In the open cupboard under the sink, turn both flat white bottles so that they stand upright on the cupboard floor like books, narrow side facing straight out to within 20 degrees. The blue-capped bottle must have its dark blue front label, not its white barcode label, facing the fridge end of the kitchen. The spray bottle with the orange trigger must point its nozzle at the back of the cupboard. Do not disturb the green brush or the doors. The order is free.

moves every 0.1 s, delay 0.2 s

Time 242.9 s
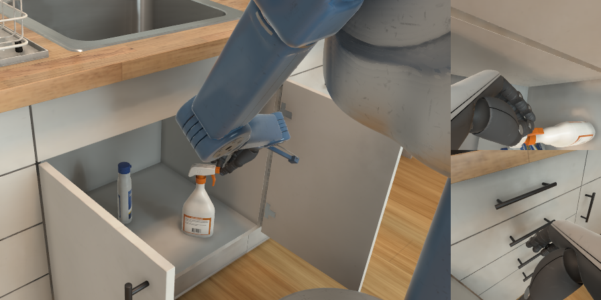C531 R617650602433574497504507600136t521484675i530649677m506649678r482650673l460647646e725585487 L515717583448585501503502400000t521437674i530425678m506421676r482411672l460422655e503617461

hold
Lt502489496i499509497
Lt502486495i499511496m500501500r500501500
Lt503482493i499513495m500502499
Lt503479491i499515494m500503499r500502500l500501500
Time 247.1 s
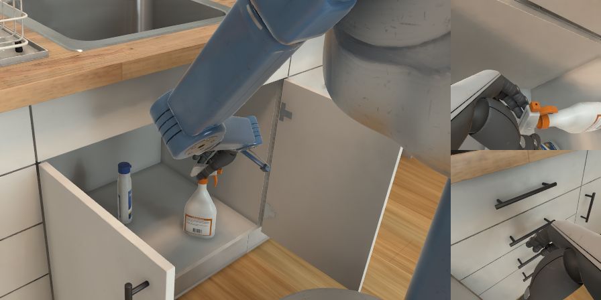C531 R617650602433574497504507600136t521484675i530649677m506649678r482650673l460647646e725585487 L499719582442581509484500401045t522467677i530401678m506400678r482401673l461398655e491615457

Lt500491498i500505499m500503499r500505500l500506500
Lt500498500i500503500m500503500r500504500l500503500
Lt500497500i500504500m500504500r500506500l501505500
Li500503500m500504500r500506500l501505500
Lt500498500i500504500m500504500r500506500
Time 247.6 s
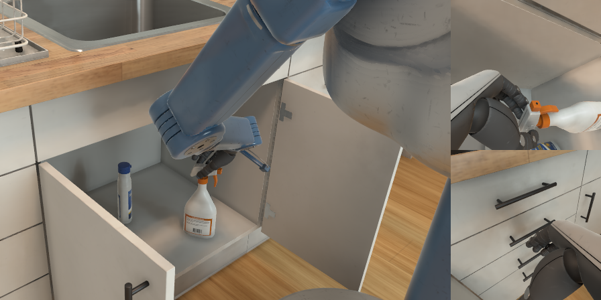C531 R617650602433574497504507600136t521484675i530649677m506649678r482650673l460647646e725585487 L499718582442581509484500401033t522459675i530406677m506403677r482405673l460402655e491615457

Lt500497500i500504500m500504500r500506500l500505500
Li500504500m500504500r500506500l500505500
Lt500497500i500499500m500504500r500506500l500505500
Lt499497500m500504500r500506500l500505500
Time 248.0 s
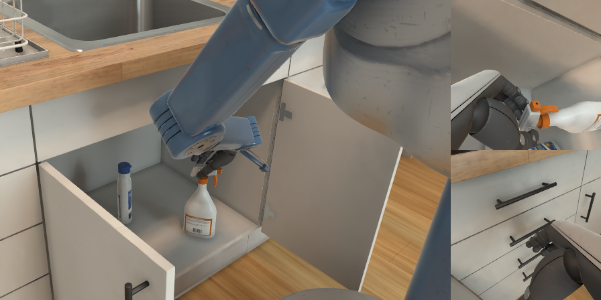C531 R617650602433574497504507600136t521484675i530649677m506649678r482650673l460647646e725585487 L499718582442581509484500401028t522458676i530410678m506408678r482412673l461408655e491615457

Lt499497500i500498500m500499500r500506500l500505500
Lt500497500m500499500r500506500l500505500
Lt501494498i500504499m500502499r500496499l500498500
Lt502483495i499510497m500507498
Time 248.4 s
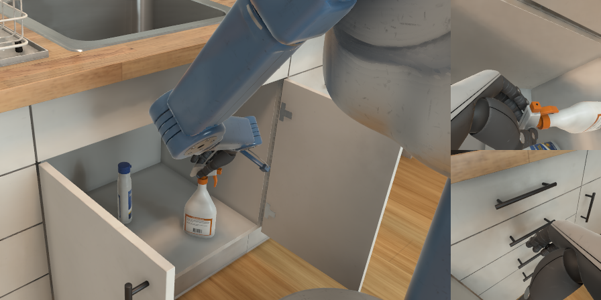C531 R617650602433574497504507600136t521484675i530649677m506649678r482650673l460647646e725585487 L499718582442581509484500401024t521455676i530409678m506411678r482420673l461414655e491615457

Lt503473490i499515495m500510496
Lt503473490i499515496m500510497
L500496499i500516495m501511496l500501500
L501493499e496497502
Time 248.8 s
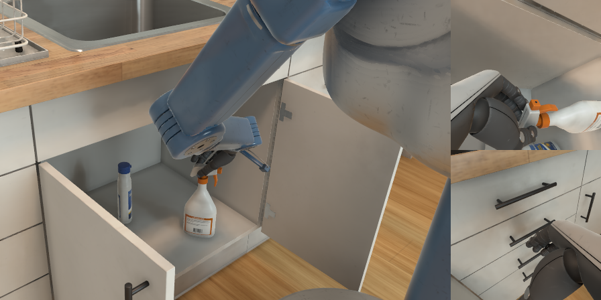C531 R617650602433574497504507600136t521484675i530649677m506649678r482650673l460647646e725585487 L499718582442581509484500401019t522451675i529411677m505411678r482416672l461413655e491615457

L501490500t501475491e495496502
L500487501e495496502
L500489501
L500491499
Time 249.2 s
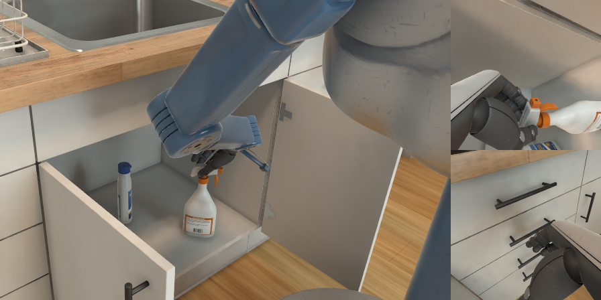C531 R617650602433574497504507600136t521484675i530649677m506649678r482650673l460647646e725585487 L499718582442581509484500401018t524450675i531411678m506411678r482416672l461413655e489614457

L501495499
hold
L501497499
L502495496500496500500
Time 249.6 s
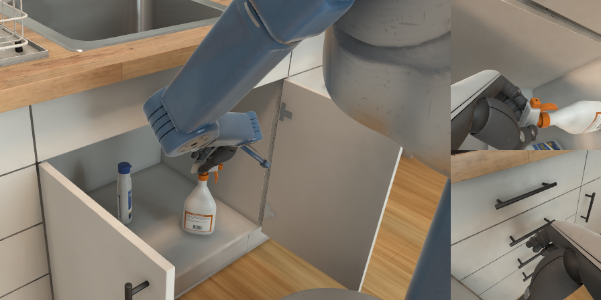C531 R617650602433574497504507600136t521484675i530649677m506649678r482650673l460647646e725585487 L499715582442581509484500401018t524450675i531411678m506411678r482416672l461413655e488613456

L503494493500491500500
L502493487500486500500t499475490
L498493482500483501500
L493496476500481501500
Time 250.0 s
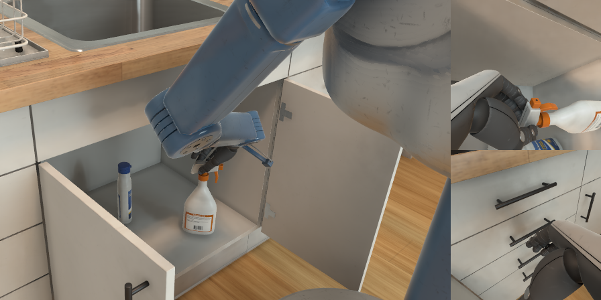C531 R617650602433574497504507600136t521484675i530649677m506649678r482650673l460647646e725585487 L499715581442581506490500400018t524450675i531411678m506411678r482416672l461413655e490614456

L490498473500481501500e509508494
L486499470500481501500e507507494
L485499470500480501500e507506494
L484500471499480501500t498476491e508506495
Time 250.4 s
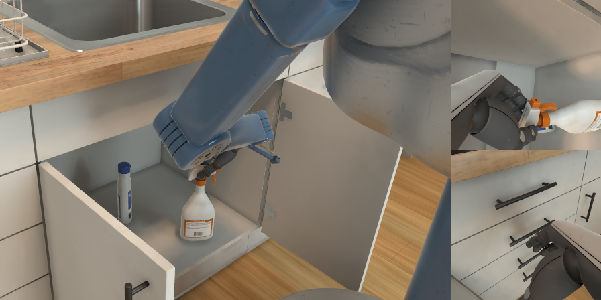C531 R617650602433574497504507600136t521484675i530649677m506649678r482650673l460647646e725585487 L497714571443582491516500401018t523450675i531411678m506411678r482416672l461413655e493618453

L484500473499480501500e509506497
L482499477499480501500e509503502
L481499482499481501500
L482500488499483501500
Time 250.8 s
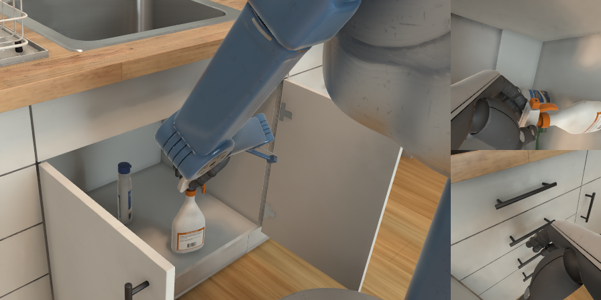C531 R617650602433574497504507600136t521484675i530649677m506649678r482650673l460647646e725585487 L490715558448582475544501410018t523450675i531411678m506411678r482416672l461413655e495621449

L484501492500485501500
L490502496500490501500e508496514
L494504497500495501500e503494513
L498503500e501494511
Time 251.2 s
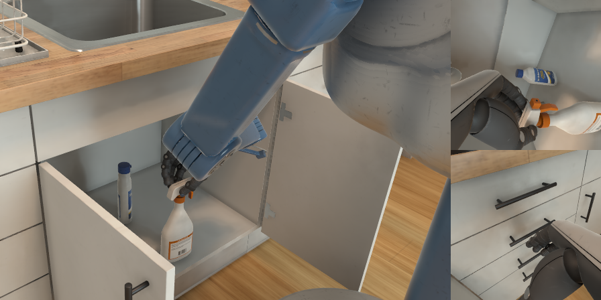C531 R617650602433574497504507600136t521484675i530649677m506649678r482650673l460647646e725585487 L483716552456582463565500424018t523450675i531411678m506411678r482416672l461413655e499621451

L500502500e499496508
L501501500500500500500e500498506
L499503498t499482494i499512496m500509497e500499503
Lt500494498i500504499m500503499e499498503
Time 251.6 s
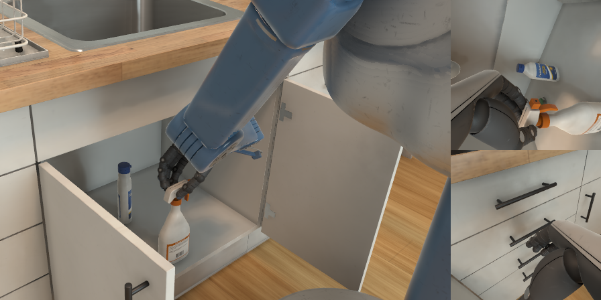C531 R617650602433574497504507600136t521484675i530649677m506649678r482650673l460647646e725585487 L481718552457581461568501427018t522450675i530411678m506411678r482416672l461413655e499619455

L500501498t501500500i500499500m501500500
Lt501500500m500499500r500499500l500499500e496496504
L500500498t501500500i500498500m500499500r500498500l500498500
Lm500499500r500498500
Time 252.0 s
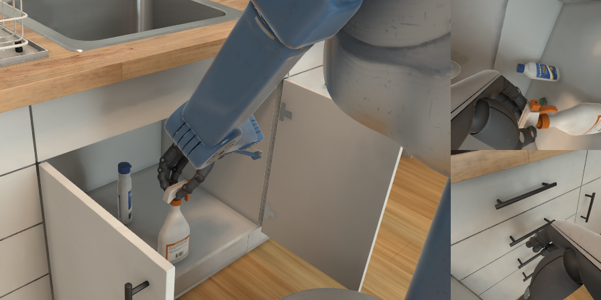C531 R617650602433574497504507600136t521484675i530649677m506649678r482650673l460647646e725585487 L481718552456581460568501427020t521452675i530411678m506410678r482416672l461413655e498618456

Lt502502500i500497500m500497500r500496500l500496500
Lt501509500i500493500m500494499r500491500l500491500
Lt501515500i500490500m500491499r500487500l501487500
Lt500519500i500489500m500490499r500486500l500486500
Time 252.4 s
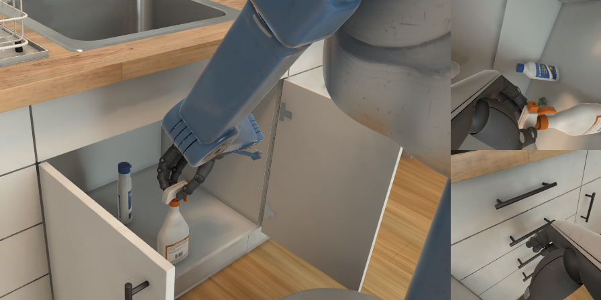C531 R617650602433574497504507600136t521484675i530649677m506649678r482650673l460647646e725585487 L481719551457581460568501427024t521453676i530408678m506408678r482413672l461411655e497618457

Li500491500m500492500r500488500l500488500
Lt499506501
Lt500500501i500499501e498497504
L501499499i500501500e493492508
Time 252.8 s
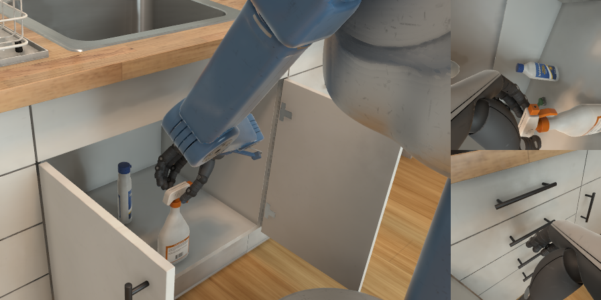C531 R617650602433574497504507600136t521484675i530649677m506649678r482650673l460647646e725585487 L481719551457581460568500427055t522473676i530396678m506397677r482397672l461395655e497618457

L500498500e489487513
Lt500499500e488484515
Le488483516
Le490482517
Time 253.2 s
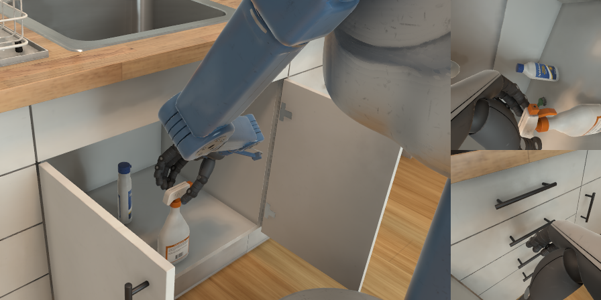C531 R617650602433574497504507600136t521484675i530649677m506649678r482650673l460647646e725585487 L481719551457581461568501427056t522473677i530395678m506395678r482394672l461391655e494615459

Le491482517
Le493481518
Le494482518
Le495481518
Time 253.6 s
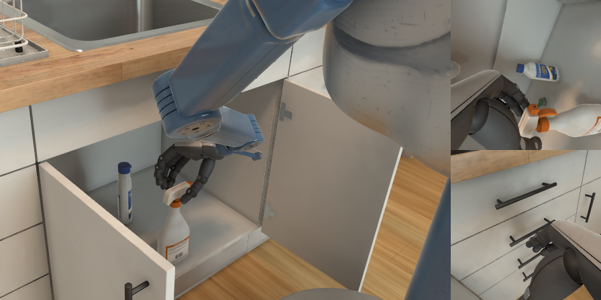C531 R617650602433574497504507600136t521484675i530649677m506649678r482650673l460647646e725585487 L481719551456581461568501427056t522472677i530395678m506395678r482394672l461391655e489608465

Le497481519
Le499481519
Le501482518
hold
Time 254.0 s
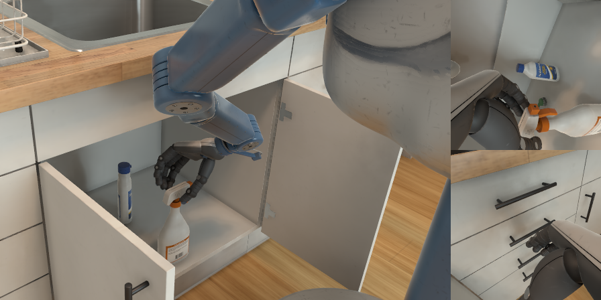C531 R617650602433574497504507600136t521484675i530649677m506649678r482650673l460647646e725585487 L481719551456581461568501427056t522472677i530395678m506395678r482394672l461391655e487600473

hold
hold
hold
L500498498504500499500
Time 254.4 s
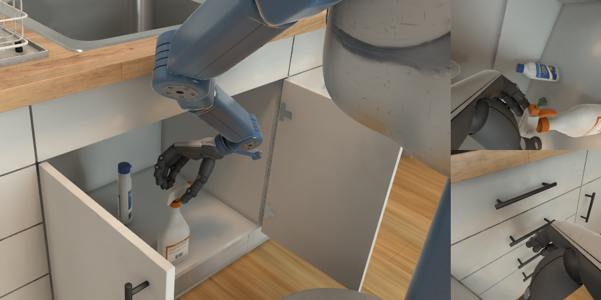C531 R617650602433574497504507600136t521484675i530649677m506649678r482650673l460647646e725585487 L481719551457581460568501427056t522472677i530395678m506395678r482394672l461391655e486595477

L499497497509500498500e484505483
L498497496513500496500
L498497495516501495500
L498497495518502496500
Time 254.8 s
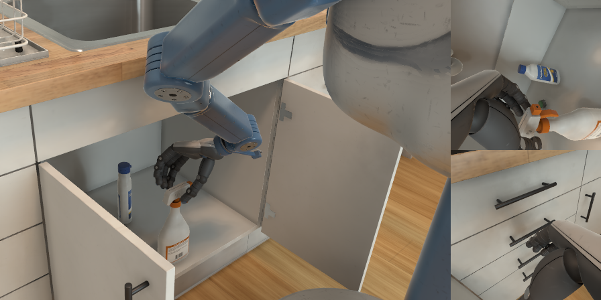C531 R617650602433574497504507600136t521484675i530649677m506649678r482650673l460647646e725585487 L481718551459585467568505427056t522472677i530395678m506395678r482394672l461391655e483596474

L498498494519502495500e476507468
L499498494518503494500e478511462
L497498494517503492500
L497498494516504490500
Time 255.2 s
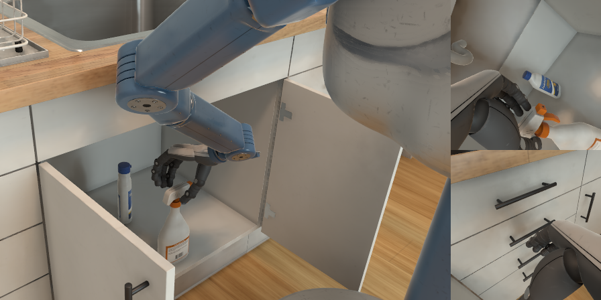C531 R617650602433574497504507600136t521484675i530649677m506649678r482650673l460647646e725585487 L481718551464593491567519428056t522472677i530395678m506395678r482394672l461391655e471597463

L496499495515504488500
L497500495514504487500
L496499495513504486500e480497470
L496499495513505486500e482497471
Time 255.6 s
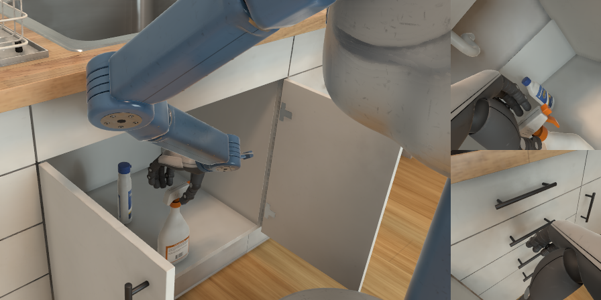C531 R617650602433574497504507600136t521484675i530649677m506649678r482650673l460647646e725585487 L480718550479597513566524429056t522472677i530395678m506395678r482394672l461391655e462599448

L496499495513505485500e485498471
L496501495511504484500
L495501496509503483500
L495501497506503482500
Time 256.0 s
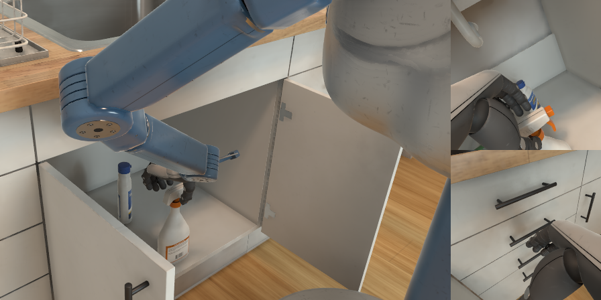C531 R617650602433574497504507600136t521484675i530649677m506649678r482650673l460647646e725585487 L480718549500595530566522429056t522472677i530395678m506395678r482394672l461391655e454597436

L495500497505502482500t500498500i500501500m500501500r500501500l500501500
L495500497505502482500t500495500i500504500m500504500r500504500l500505500e495501483
L496502497504501482500
L496501498503500485500t499496500i500504500m500504500r500504500l500504500
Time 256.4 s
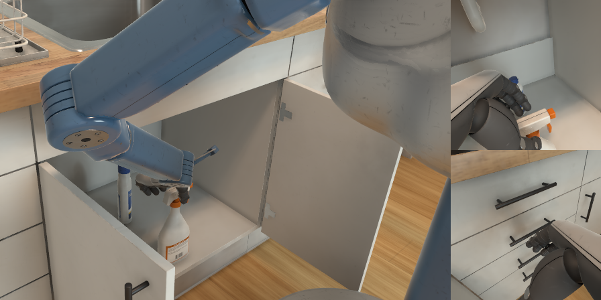C531 R617650602433574497504507600136t521484675i530649677m506649678r482650673l460647646e725585487 L480718549525590537568511428054t522471677i530396678m506396678r482394672l461392655e450597426

L497501497503500489500t500497499i500501500m499500500r500503500
L498500498502500494500t500490498i499504499m500502499
Lt500499500i500501500m500501500
Lt500497500i500502500
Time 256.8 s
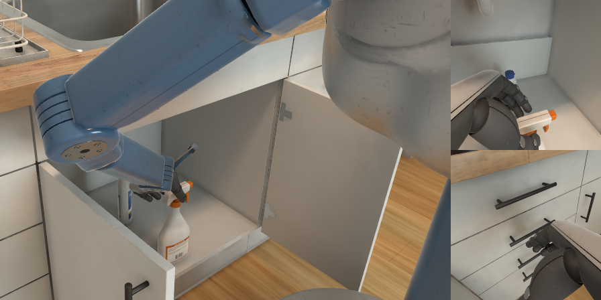C531 R617650602433574497504507600136t521484675i530649677m506649678r482650673l460647646e725585487 L479719548542581540568500427045t522466676i530400678m505399678r482399672l461397655e450599421

Lt500505501i500498501m500500501
Li500500501
hold
hold
L501498500
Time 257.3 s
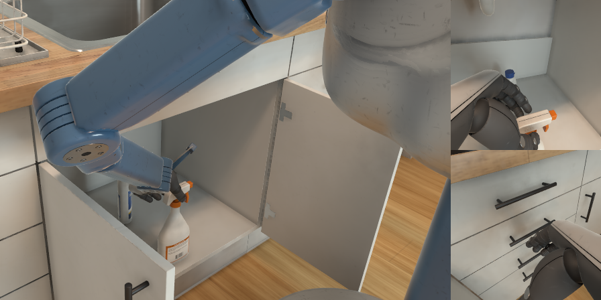C531 R617650602433574497504507600136t521484675i530649677m506649678r482650673l460647646e725585487 L479719549543581540568500427043t522465676i530400678m506400678r482400672l461397655e451600420

hold
L500499500
hold
hold
Lt500497500i500505500m500504500r500503500l500503500
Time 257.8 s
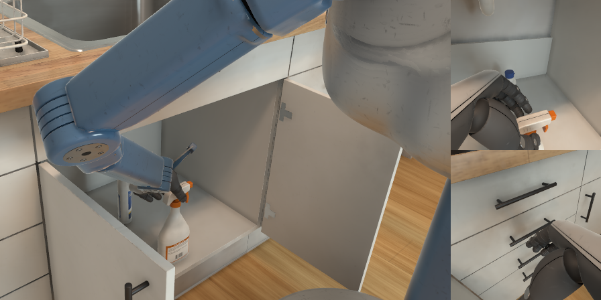C531 R617650602433574497504507600136t521484675i530649677m506649678r482650673l460647646e725585487 L479719549543581540569500427044t522466676i530401678m506400678r482400672l461397655e451600420

Lt500496500i500507500m500505500r500504500l500505500
Lt500496500i500507499m500505500r500504500l500505500
Lt500496500i500507499m500505500r500504500l500505500
Lt500497500i500506500m500505500r500504501l500505500
Lt499497500m500505500r500504500l500505500
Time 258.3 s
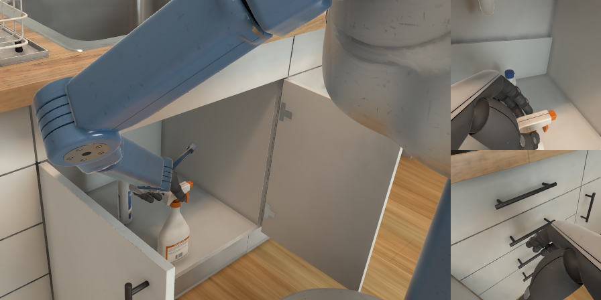C531 R617650602433574497504507600136t521484675i530649677m506649678r482650673l460647646e725585487 L479719549543581540568500427035t522462676i530408678m506405678r482403672l461401655e451600420

Lt499496500i500504500m500505500r500505500l500505500
Lt500496500i500501500m500505500r500505500l500505500
Lt500496500m500505500r500505500l500505500
Lt500499500m500505500r500505500l500505500
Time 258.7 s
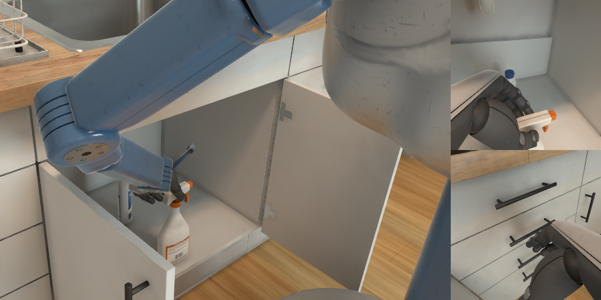C531 R617650602433574497504507600136t521484675i530649677m506649678r482650673l460647646e725585487 L479719549543581540569500427025t521459676i530413678m506411678r482409672l461407655e451600420

Lt501494499i500505499m500502499r500507500l500506500
Lt502482495i499511497m500504498
Lt503470489i499516494m500506496r501504499
Lt503468488i499516494m501507496r501505498
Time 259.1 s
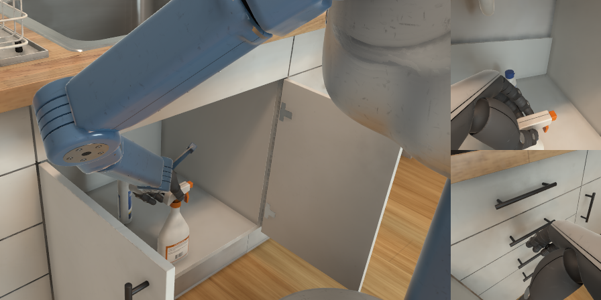C531 R617650602433574497504507600136t521484675i530649677m506649678r482650673l460647646e725585487 L479718549543581540569500427021t521457677i530414678m506415679r482415673l461414655e451600420

L501497499t503468489i499518494m501509497l500501500
L501495499r500504498l500502500
L500491500t502469489m500509497
L499488500
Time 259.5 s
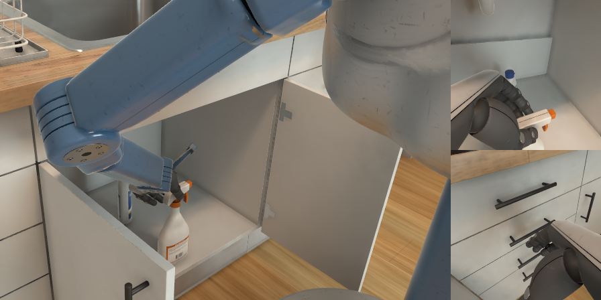C531 R617650602433574497504507600136t521484675i530649677m506649678r482650673l460647646e725585487 L479719549542581540568500427018t522454676i530415678m506415677r482416673l461417655e451600420

L499488500
L498490499
hold
L499496499500500499500
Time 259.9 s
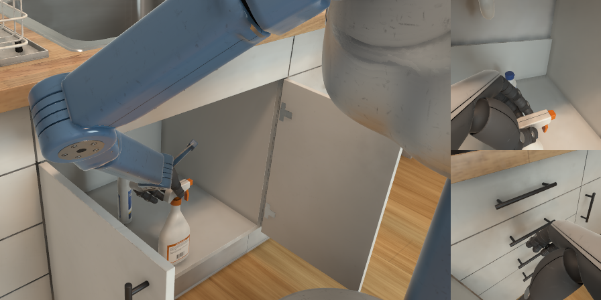C531 R617650602433574497504507600136t521484675i530649677m506649678r482650673l460647646e725585487 L480716549542581540569500427018t522454676i529415679m505415678r482417672l461419655e449598420

hold
hold
hold
L503497499500496500500
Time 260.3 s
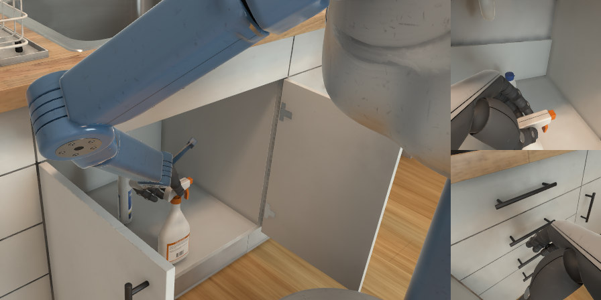C531 R617650602433574497504507600136t521484675i530649677m506649678r482650673l460647646e725585487 L480715549543581540569500427018t522454676i529415679m505415678r482417672l461419655e448597420

L508497501500491500500e505505503
L514497503500486500500e510511505
L517497504500483500500e515516506
L519498505500482500500e519519508
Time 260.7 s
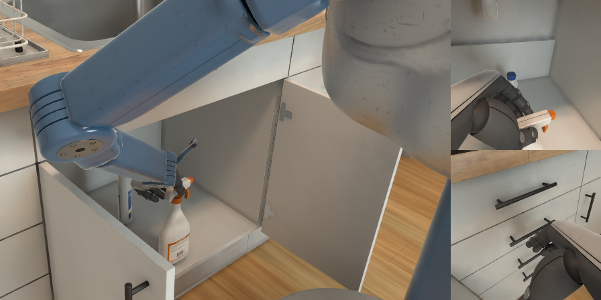C531 R617650602433574497504507600136t521484675i530649677m506649678r482650673l460647646e725585487 L481715549540581542573500431018t522454676i529415679m505415678r482417672l461419655e449598420

L520497507500481500500e523521511
L519497511500481500500e527522516
L520497515501481500500e531523521
L520497518501480500500e535522525
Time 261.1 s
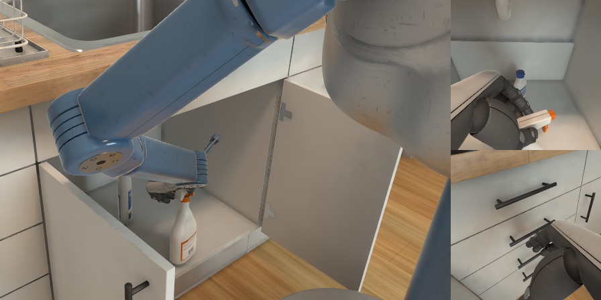C531 R617650602433574497504507600136t521484675i530649677m506649678r482650673l460647646e725585487 L487715552528581551588500452018t522454676i529415679m505415678r482417672l461419655e457605422

L520496520500480500500e538522528
L521496520500481500500t501470489i499519493r501503499e543523528
L520497520500481501500e552525524
L520497520500480501500e555522527
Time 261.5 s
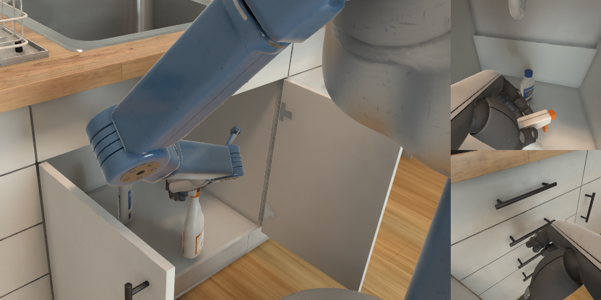C531 R617650602433574497504507600136t521484675i530649677m506649678r482650673l460647646e725585487 L494715560513581557598499479018t522454676i529415679m505415678r482417672l461419655e470614430

L519496519500481501500e551514532
L517496515500484500500e541507530
L513496511500488500500e532503524
L507496506500493500500e519502515
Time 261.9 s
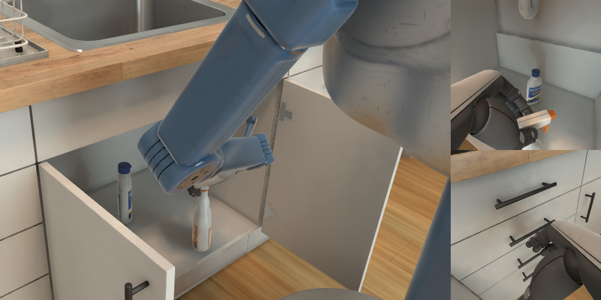C531 R617650602433574497504507600136t521484675i530649677m506649678r482650673l460647646e725585487 L501715568497581558600500506018t521454676i529415678m505415678r482416672l461419655e491622441

Le508501507
hold
hold
hold
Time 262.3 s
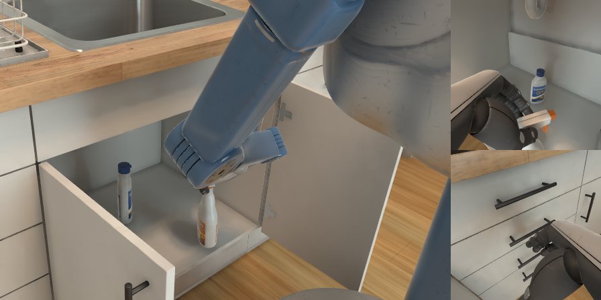C531 R617650602433574497504507600136t521484675i530649677m506649678r482650673l460647646e725585487 L504715571490581557598500518018t521454676i529415678m505415678r482416673l461419655e499623447

R500500499 L501496499501500500500
R500502499e500504502 L500496499e498503500
R500504499e500507502 Le496505500
R500507499e500509502 Le495508499
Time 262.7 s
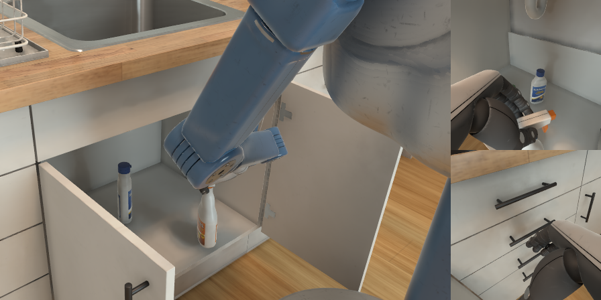C531 R617650602433574497504507600136t521484675i530649677m506649678r482650673l460647646e725585487 L504715571490581558598500517018t521454676i529415678m505415678r482416672l461419655e499623447

R500509499e500511502 Le494509499
R500511499e500513502 Le494512498
R500513499e500515502 Le493513498
R500515499e500517502 Le492515498
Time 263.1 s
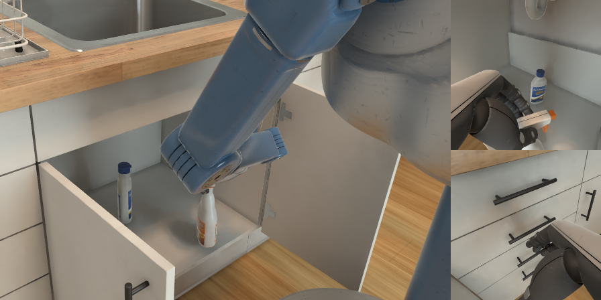C531 R617654602433574497504507600136t521484675i530649677m506649678r482650673l460647646e725588487 L504715571490581558598500518018t521454676i529415678m505415678r482416673l461419655e497626447

R500517499e500519502 L501496500e492516499
R500518499e500520502 Le492517499
R500519499e500520502 Le492517499
R500520498e500521502 Le492517499
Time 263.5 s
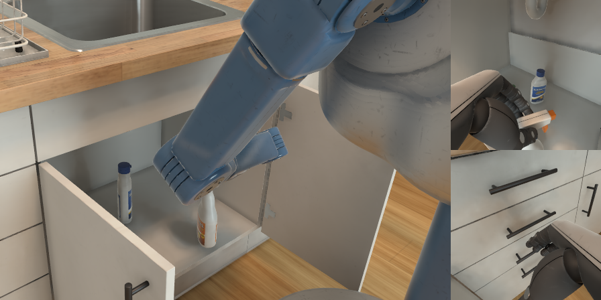C531 R617661602433574497504507600136t521484675i530649677m506649678r482650673l460647646e725595487 L504715571490581558598500518018t521454676i529415678m505415678r482416673l461419655e494633445

R500521498e500522501 Le492518499
R501521499e499523501 Le492518499
R501521499e499523502 Le493518500
R500521499e500522502 Le493518500
